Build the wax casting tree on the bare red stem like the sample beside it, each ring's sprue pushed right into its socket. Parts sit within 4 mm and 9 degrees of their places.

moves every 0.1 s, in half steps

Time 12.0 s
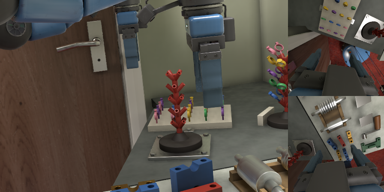C514 R517546421500600500499500400094e449494380 L483546523500600500499500400094e423511476

hold
R497498493 L500498493501502498500
R493498485501504498500 L503494482502504497500
R485496465502508494500 L505490465503510492500
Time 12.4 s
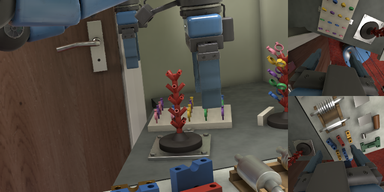C514 R516545419501600500497500400094e448495379 L484545520502600501497501400094e422511475

R474494443503512492500 L509484443506516487500
R467492422503516490500 L512478420510522483500
R462490409504518488500 L515474403511526478500
R459488402504520488500 L516474398512526476500
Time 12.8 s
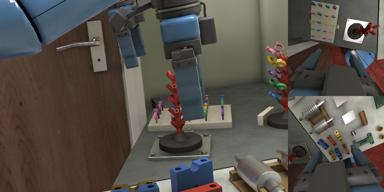C514 R508543401510599503485504401094e435506368 L487540502517598507480510403094e414514465

R459490402502522487500 L515474406511526478500
R459490402502522487500 L514478422508522481500
R461490403504520488500 L511484439505518486500
R461490403504520488500 L508490457504512491500
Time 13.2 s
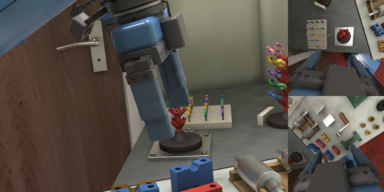C514 R499541380520598503470510405094e419513356 L489536486530595510467520408094e404516459

R461490403502520487500 L505494472502508494500
R461490406502520487500 L503496485501504496500
R463490410504520488500
R468492424503516490500
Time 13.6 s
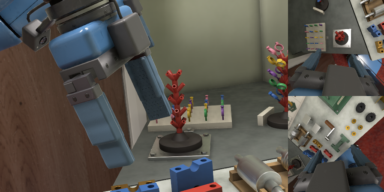C514 R490538359530595503457516411094e402516350 L490535483533594510466522409094e402516458

R476494441500512493500
R485496460499510494500
R491498474501506496500
R495498487
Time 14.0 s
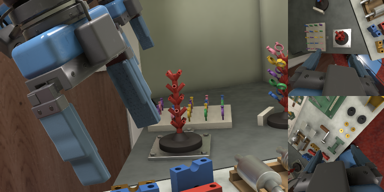C514 R487538351534594501453518414094e395516349 L490535483533594510466521409094e402516458

hold
hold
hold
B499503500
B498509499
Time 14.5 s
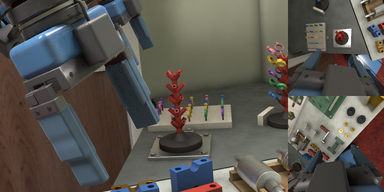C514 R487538351534594501453518414094e394516349 L490535483533594510466522409094e402516458

B496518498
B495527497
B493535496
B492541495
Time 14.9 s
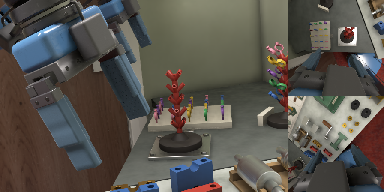C514 R484538363534594501452518414094e392516360 L488535495533594510465522409094e400516469

B491545495
B491547494
B491546494
B491544495
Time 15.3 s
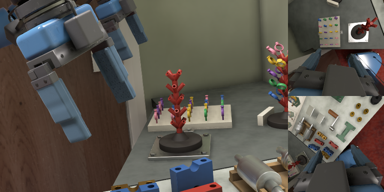C514 R479537383534594500450518415094e387516381 L486535515533594509463521410094e398516489

B492541495
B493537495
B494530496
B495522498
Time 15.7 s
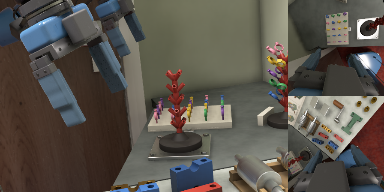C514 R476537397534594499449518416094e384516397 L484535529533594508462521410094e396516505

B497513499
hold
hold
hold
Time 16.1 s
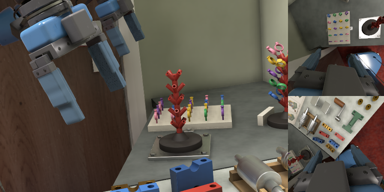C514 R476538398534594500449518416094e383516400 L484535530533594508462521410094e395516509

hold
hold
hold
hold
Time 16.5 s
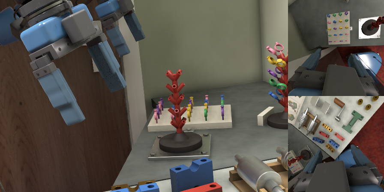C514 R476537399534594500449518416094e383516400 L484535530533594508462521410094e395516509

hold
hold
L502500497500500500460
L510506499500500500460
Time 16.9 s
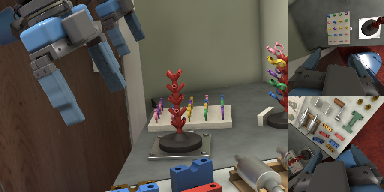C514 R476538398534594500449518416094e383516400 L485535530533594508462521410094e395516509

L521514501498498499460
L541526503495496497500
L561540501491494492460
L584552499486492489460
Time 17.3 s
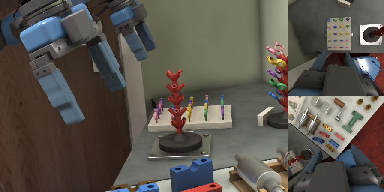C514 R476537399534594500449518416094e383516400 L495543530536593505466518408053e400516510

L598560499483488486467
L605566499481486485500
L605566499481486485500
L595560500481488485500
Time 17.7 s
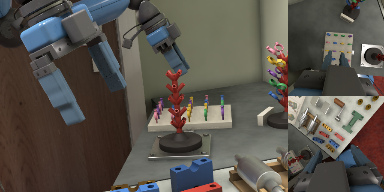C514 R476538398534594500449518416094e383516400 L518557530545589495476507403027e413514513

L584552499484488485500
L562544500489490488500
L540538497493492493500
L520530499495496497500
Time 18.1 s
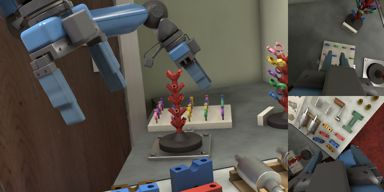C514 R476538398534594500449518416094e383516400 L530567529552585492483500401027e422511515

L507518500
L499510502
hold
L500500500
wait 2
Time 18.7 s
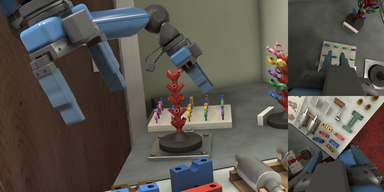C514 R476538398534594500449518416094e383516400 L531569529552585491483500401027e423510516

hold
L499508502
L499518502
L499526502
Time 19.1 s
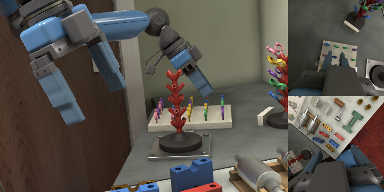C514 R476538398534594500449518416094e383516400 L531572530552585491483500401027e423510516

L500532500
L500534500
L500530500
L500520500
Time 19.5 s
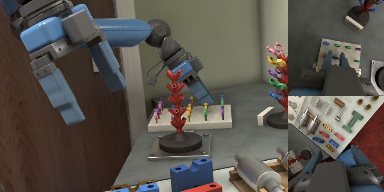C514 R476538398534594500449518416094e383516400 L531579530552585491483500401027e425510516

L500512500
L500506500
hold
hold
L498500499501500498493
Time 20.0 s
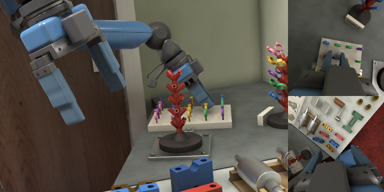C514 R476538398534594500449518416094e383516400 L531580530552585491483500401027e425509516

hold
hold
hold
hold
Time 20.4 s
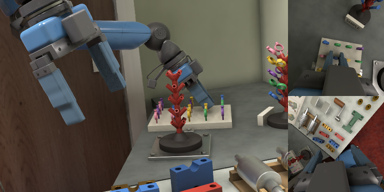C514 R476538398534594500449518416094e383516400 L531580530552585491483501401021e425510516

hold
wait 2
L499486502
L500472500
L503460495501504503500
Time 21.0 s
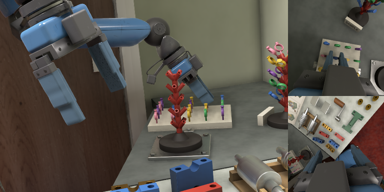C514 R476538398534594500449518416094e383516400 L531576530552585491483501402022e424510516

L508448484503508507500
L517444463508514513500
L523450443514522519500
L524464418519526526500
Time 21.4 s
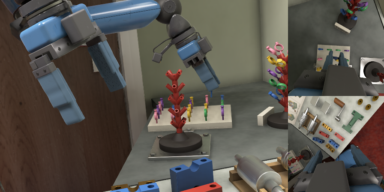C514 R476537399534594500449518416094e383516400 L534565520541591492470506405021e429508514

L520476399520528532500
L506490385519530534500
L489500381517528532500
L470506381517528532500
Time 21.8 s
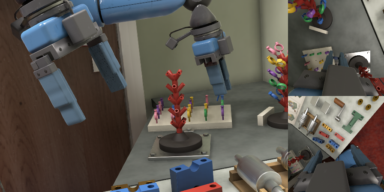C514 R476538398534594500449518416094e383516400 L534563494517599500448509415021e444500504

L456508384515528531500
L444506395515530531500
L440502409515532529500
L444500428513532525500
